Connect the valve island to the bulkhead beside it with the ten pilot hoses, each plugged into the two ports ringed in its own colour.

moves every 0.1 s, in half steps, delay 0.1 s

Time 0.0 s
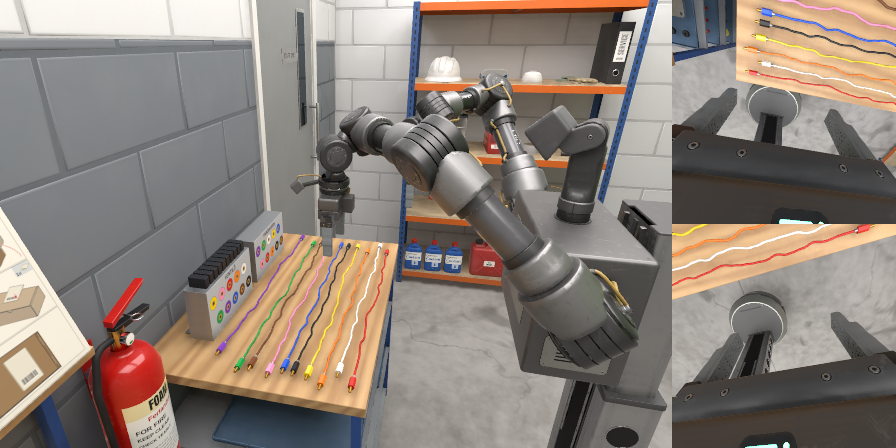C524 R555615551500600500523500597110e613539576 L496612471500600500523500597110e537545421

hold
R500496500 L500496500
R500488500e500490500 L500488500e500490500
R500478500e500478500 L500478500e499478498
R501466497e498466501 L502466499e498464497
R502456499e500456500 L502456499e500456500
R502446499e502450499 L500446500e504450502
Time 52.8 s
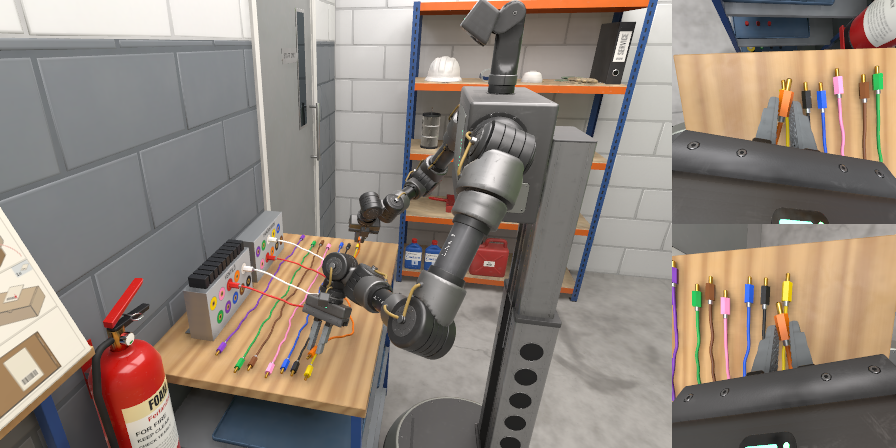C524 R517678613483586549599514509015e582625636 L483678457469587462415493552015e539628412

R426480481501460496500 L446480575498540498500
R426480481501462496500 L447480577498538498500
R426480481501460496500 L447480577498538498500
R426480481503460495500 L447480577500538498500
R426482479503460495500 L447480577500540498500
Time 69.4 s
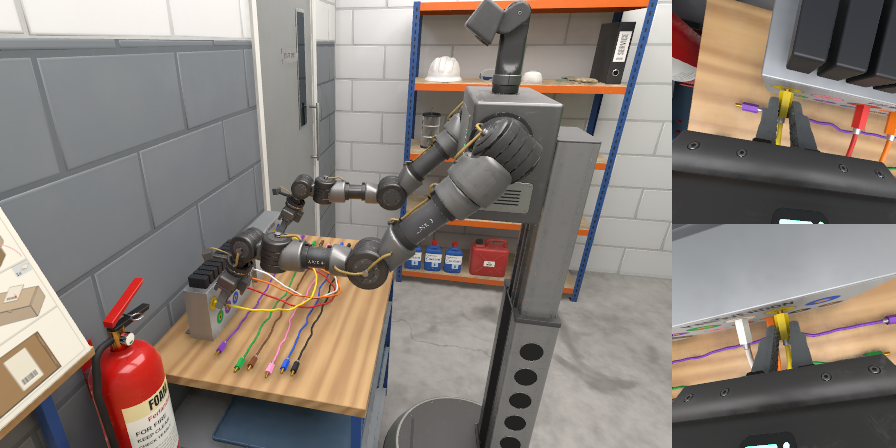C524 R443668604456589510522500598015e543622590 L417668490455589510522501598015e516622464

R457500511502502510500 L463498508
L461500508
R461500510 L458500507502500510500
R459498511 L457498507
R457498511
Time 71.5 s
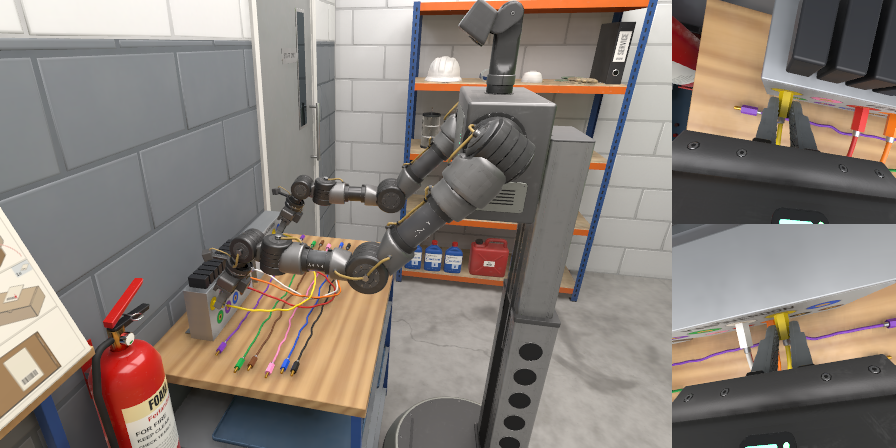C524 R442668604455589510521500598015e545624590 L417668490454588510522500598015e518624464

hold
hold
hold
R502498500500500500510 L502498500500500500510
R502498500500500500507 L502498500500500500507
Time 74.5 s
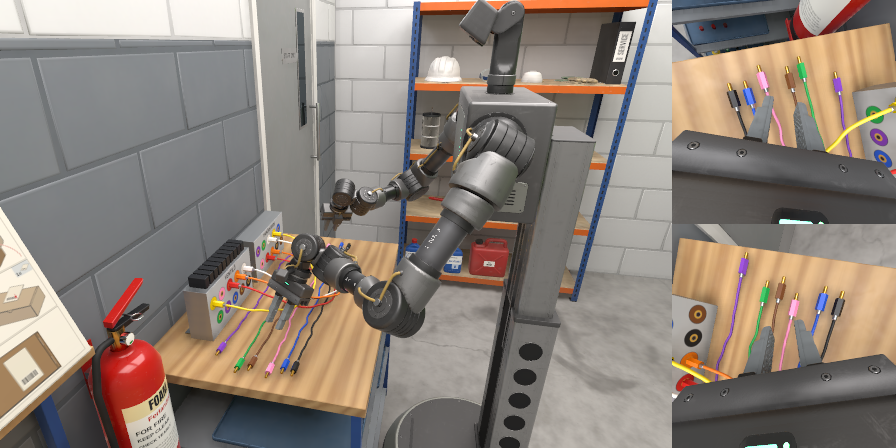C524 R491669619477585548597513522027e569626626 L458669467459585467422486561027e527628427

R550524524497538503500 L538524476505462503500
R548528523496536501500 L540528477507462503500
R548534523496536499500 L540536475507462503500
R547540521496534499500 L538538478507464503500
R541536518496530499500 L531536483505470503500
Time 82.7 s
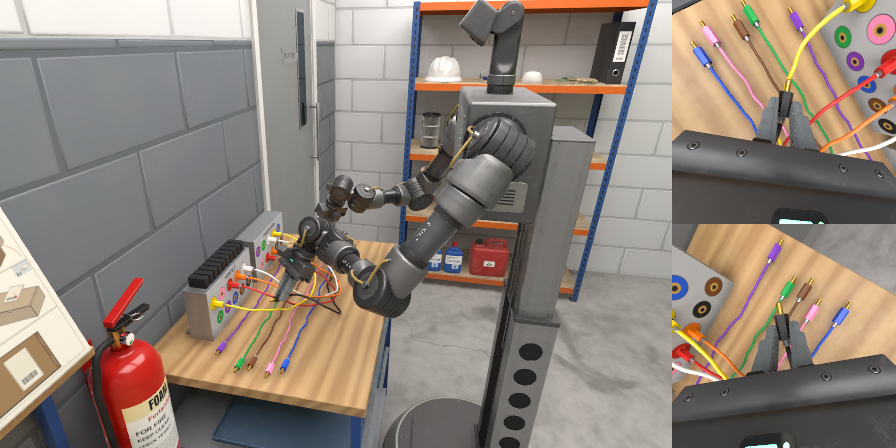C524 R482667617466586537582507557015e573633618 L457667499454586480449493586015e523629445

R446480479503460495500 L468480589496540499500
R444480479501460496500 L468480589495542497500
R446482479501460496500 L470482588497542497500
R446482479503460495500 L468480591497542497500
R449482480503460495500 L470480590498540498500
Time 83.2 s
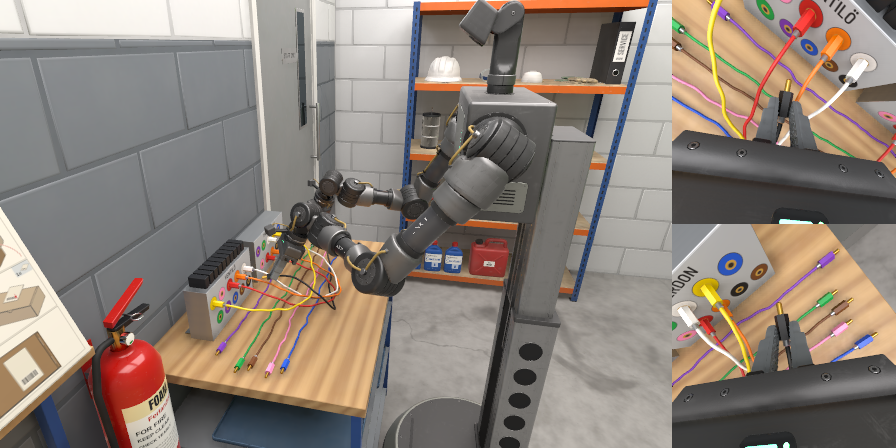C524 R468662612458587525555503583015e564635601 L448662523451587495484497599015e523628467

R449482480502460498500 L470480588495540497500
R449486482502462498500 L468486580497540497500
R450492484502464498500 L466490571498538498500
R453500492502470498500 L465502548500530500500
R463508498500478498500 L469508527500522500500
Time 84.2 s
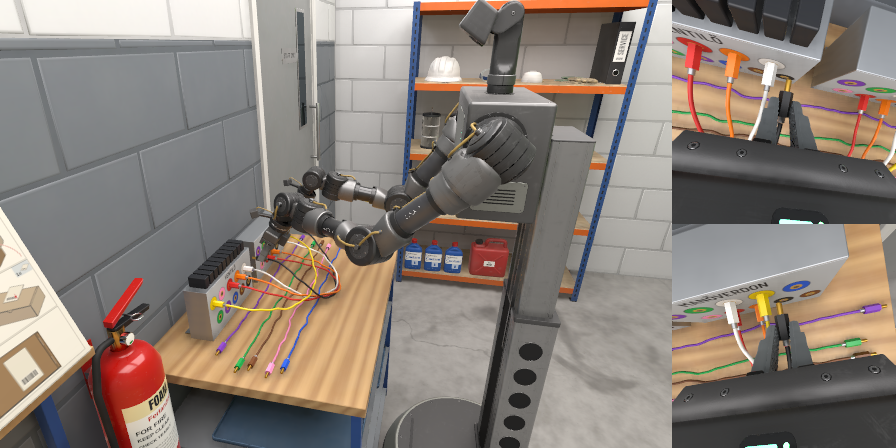C524 R452661608454588510521500598015e552630590 L438661543454588510521500598015e519619484

hold
R500504500 L500504500
R500516500e500516498 L500516500e500516502
R502532500e498534498 L500532500e500534502
R502548500e500548498 L500548500e500548500
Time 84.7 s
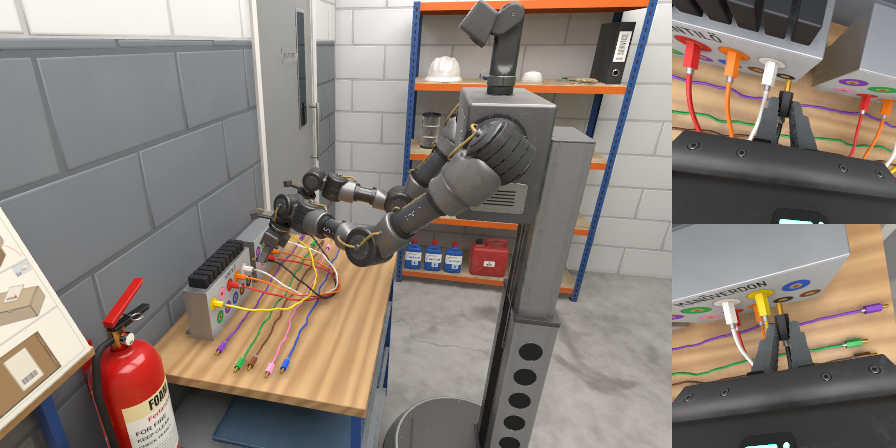C524 R452663608454588510521500598015e552631590 L438663543454588510521500598015e519620484

R500558500e502550500 L500558500e502550500
R500558500e500548500 L500558500e502548500
R500552500e500546500 L502552500e502548500
R500544500e498544500 L502544502e500546500
R500542500e498544500 L502542500e500546500
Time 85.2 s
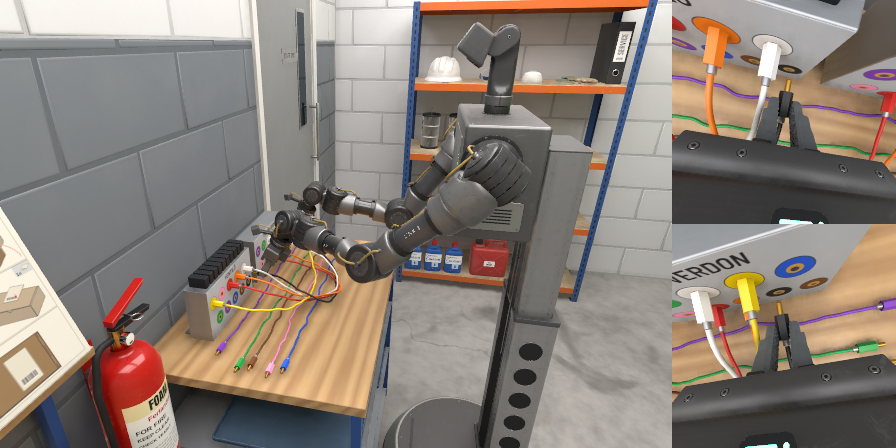C524 R452676608454588510521500598015e552642590 L438676543454588510521500598015e519631484

R500540500e498544500 L500540500e500544500
R500532500e498544500 L498532500e498544500
R502518500e498530500 L500518500e498530500
hold
hold
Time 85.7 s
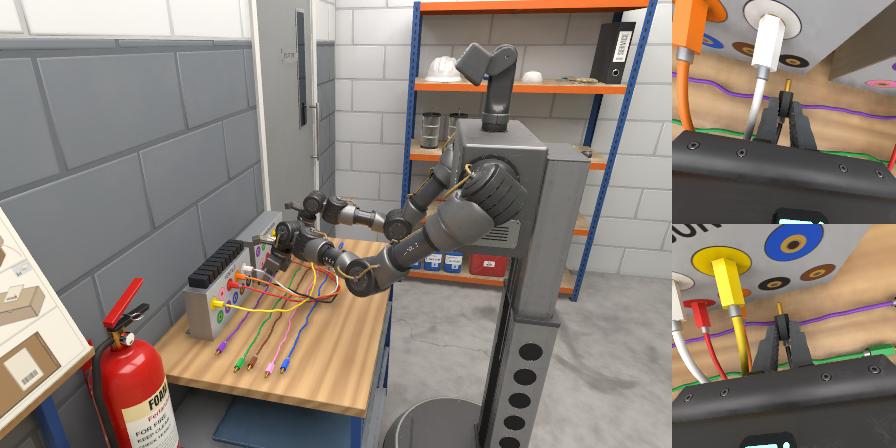C524 R452684608454588510521500598015e552652590 L438683543454588510521500598015e519642484

hold
hold
hold
R494502501 L494502501
R486500503 L486502503
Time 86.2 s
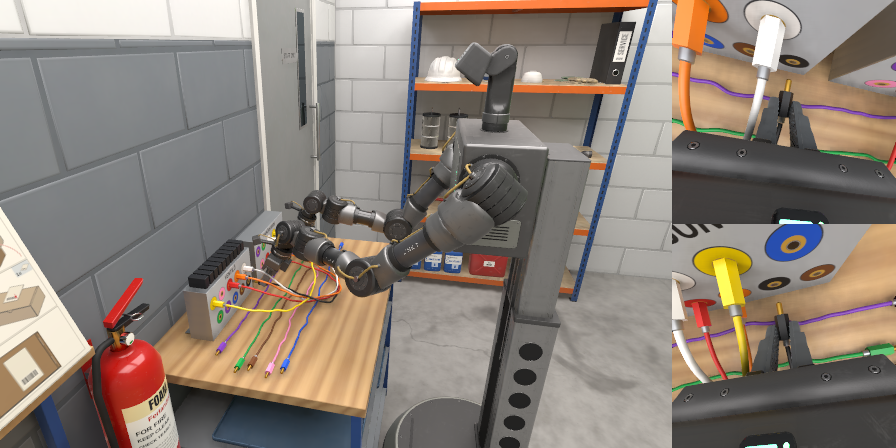C524 R452684608454588510521500598015e552652590 L438683543454588510521500598015e519642484

R477500505 L477502505
R469500507 L473502506
R469500507502502500500 L473500506
R472500504 L475500505
R477500505 L478500505500502502500
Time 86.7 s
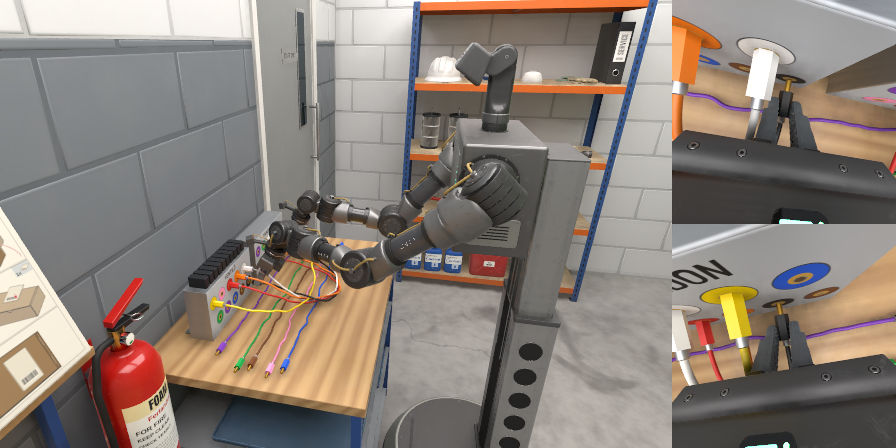C524 R447684609455589511522500598015e547649590 L432684544454588510521500598015e516637487

R475500505 L475500505
R473500508500500502500 L473502506
R469502509501500504500 L469502507
R467502509 L469502509503500503500
R463502508501502506500 L463502510503500505500
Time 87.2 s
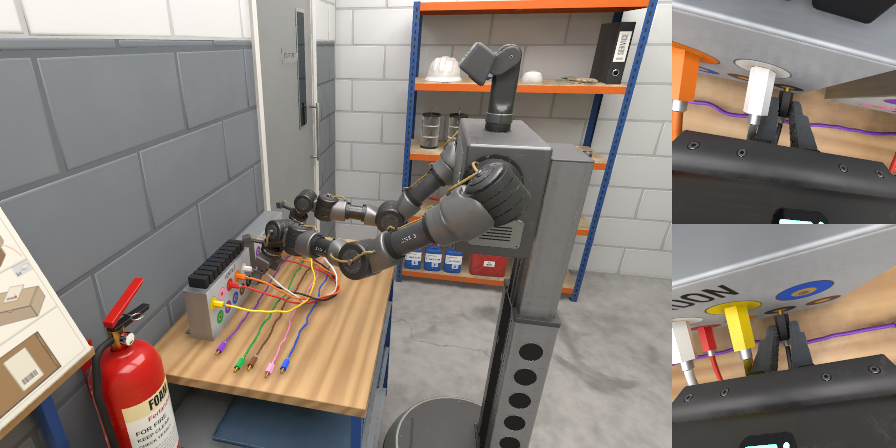C524 R445684610456589510521500598015e544645591 L430683544455589510522501598015e513633490

R461502510502502508500 L461502510504500507500
R459502511 L459502511
R459502511 L459502511504500509500
R459502511
R461502510502500510500 L463502510
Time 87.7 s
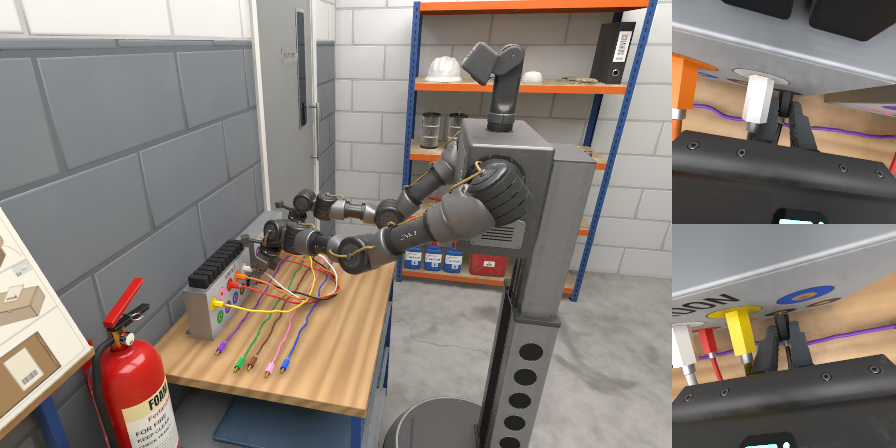C524 R444684610456589510522500598015e542644591 L429683545455589510522501598015e512630491

R461502508 L461502508
R461502508 L459502509
hold
hold
R475502505501502506500 L473502506504500507500
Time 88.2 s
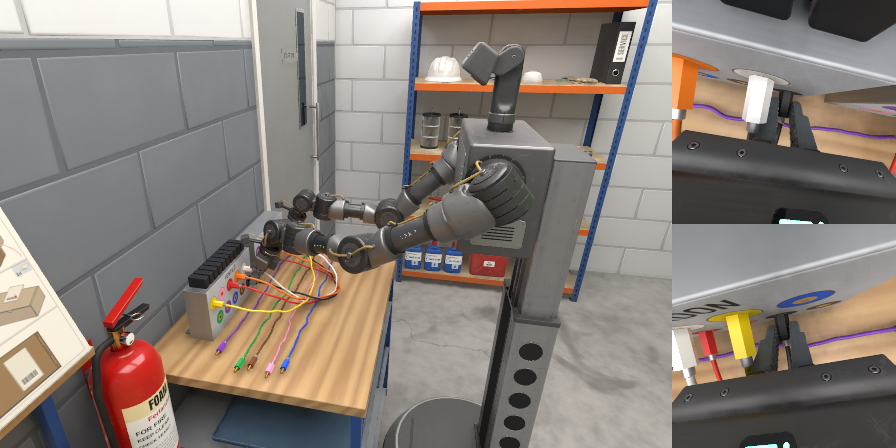C524 R443684610455589510521500598015e542644591 L429683545455589509522501598015e512629492

R486502503 L484502503503500505500
R498502500501502504500 L496502501503500503500
R506502499500500502500 L506502499502500502500
R506500499 L506502499
R505500497
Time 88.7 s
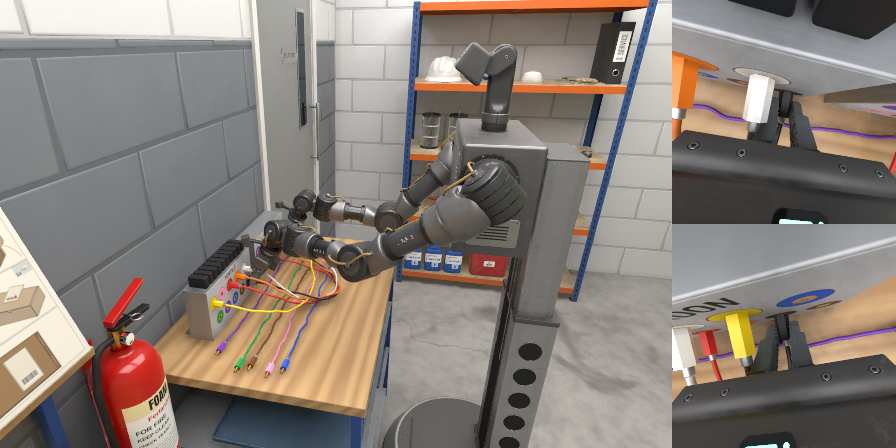C524 R443684610455589510521500598015e544646591 L429683545454588510522500598015e514634489

hold
hold
R502498500 L502498500 B500500500
hold
hold
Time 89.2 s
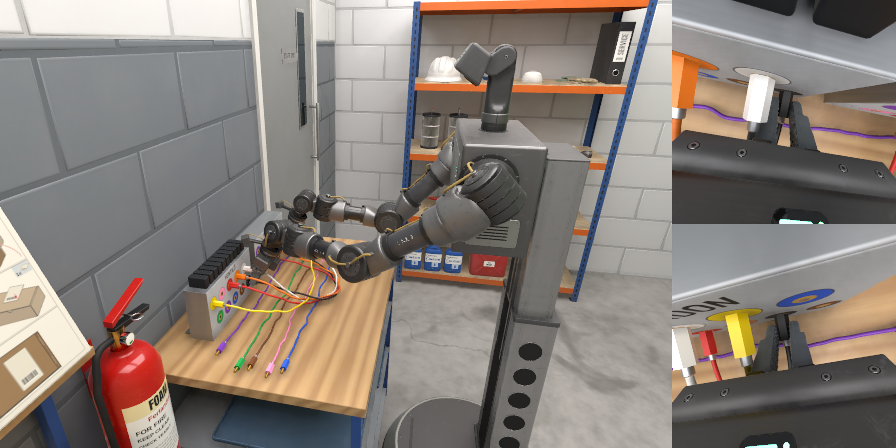C524 R443684610454588510521500598015e544646591 L429683545454588510522500598015e514634489

hold
R502498500500500500510 L502498500500500500510
R502498500500500500507 L502498500500500500507
hold
hold
R507494496 L507496494
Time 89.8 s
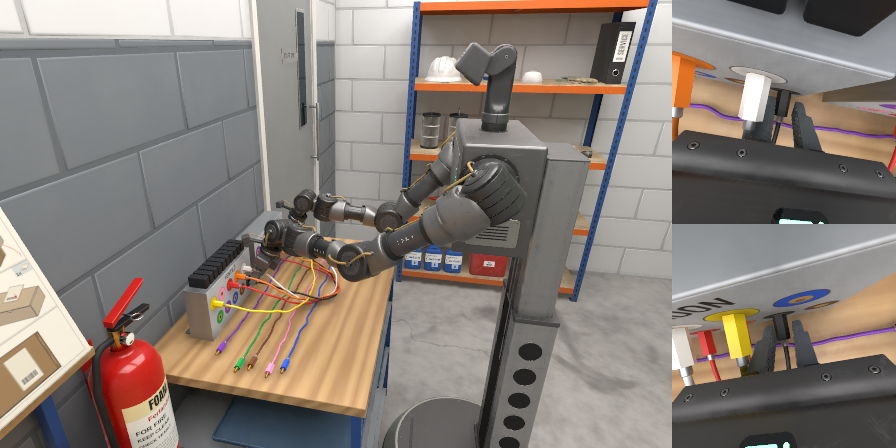C524 R444684611454588509521501598022e544646591 L429683545454588510522500598022e514634489

R523484495502500500500 L522486489
R541470491 L540472485
R555456490 L555456480
R561446491 L561444477
R562446493 L559444477
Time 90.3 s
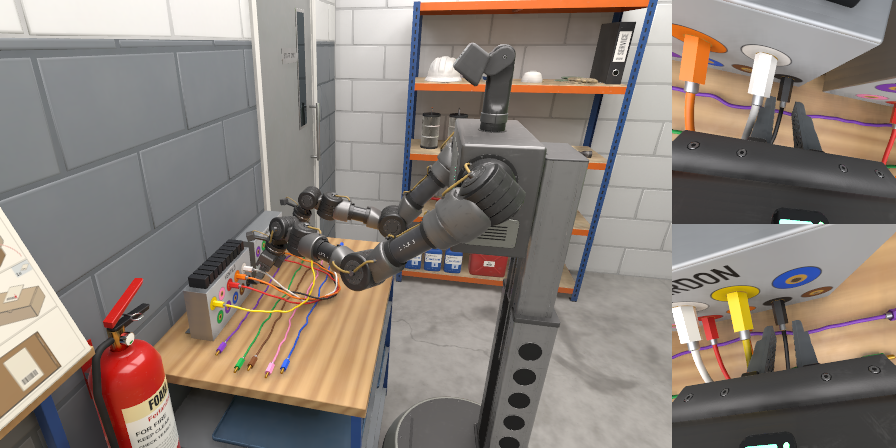C524 R450679609455589510521500598022e549650591 L435679543455589510522500597022e517639485

R556450494 L553450481
R548458496 L545458482
R536468496 L534468489
R520482498 L519482494
hold
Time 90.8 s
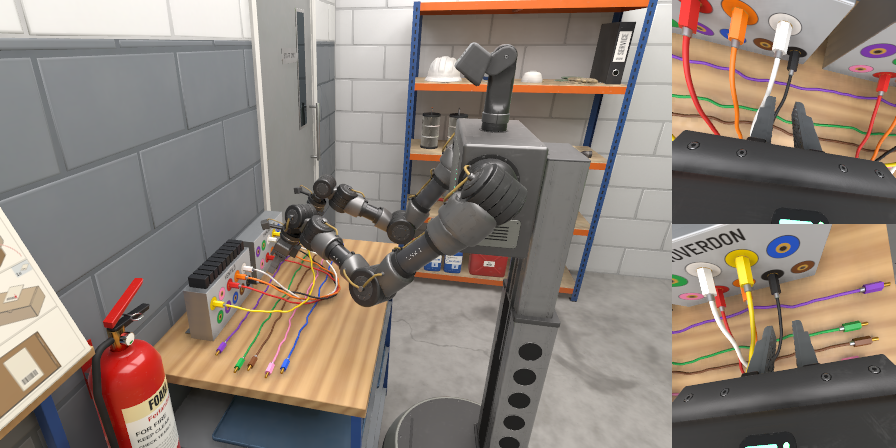C524 R462668608454588510521500598022e556655591 L447668538454588511522500598022e522646479

hold
hold
hold
hold
R502496500 L502496500
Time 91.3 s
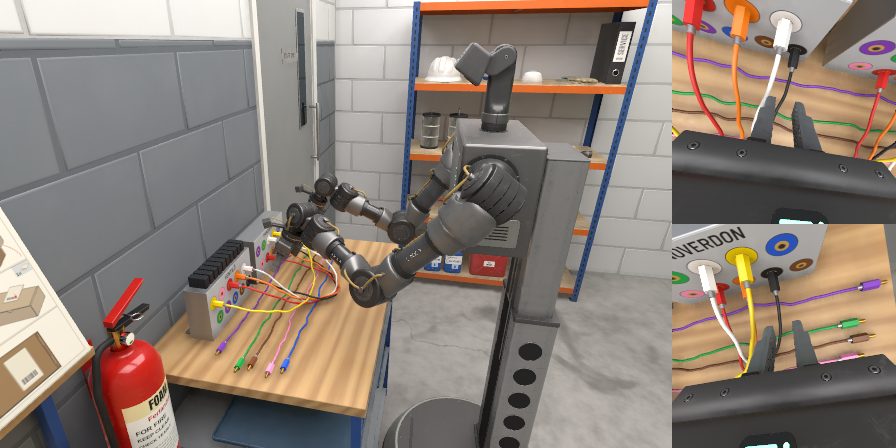C524 R463667608455589510521500598022e556655591 L448667538454588510522500598022e522646479

R500486500e500488502 L500486500e500486500
R500474500e500474502 L500474500e500474500
R500470500e500468500 L500470500e500468500
R502482498e502480500 L502482500e500480500
Re502492500
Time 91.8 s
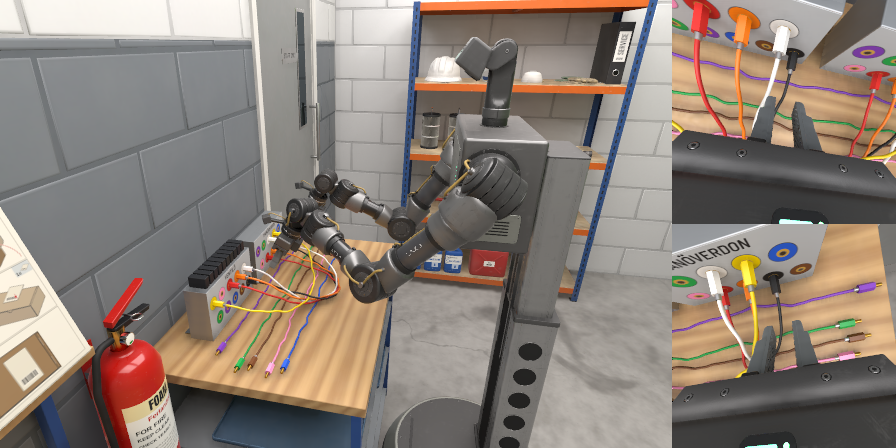C524 R463663608455589510521500598022e556651592 L448663538454588510522500598022e522642479

R500500500
hold
hold
hold
R509500504498512502500 L505500483502490502500
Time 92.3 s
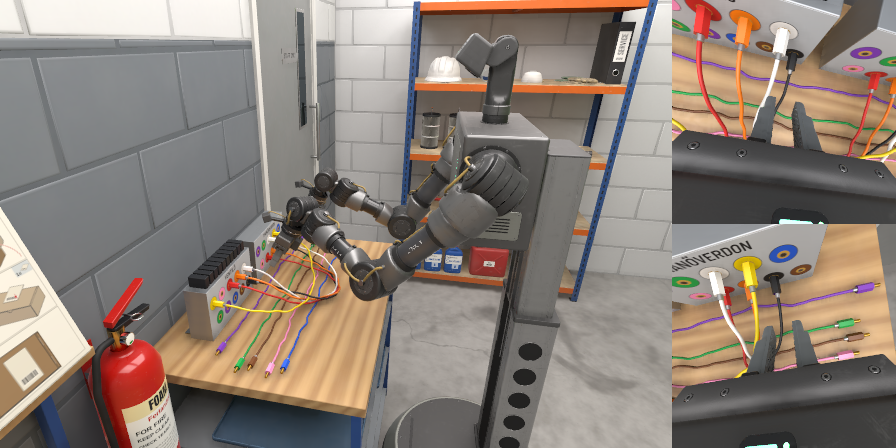C524 R463662608455589510521500598022e556650592 L448662538454588510522500598022e522641479

R517504511499522504500 L507502464505478505500
R524508515497532505500 L509506445508468507500
R528508517497536507500 L510506439508464507500
R530506518497538507500 L511508434509462506500
R531508520497538507500 L513508434510462508500
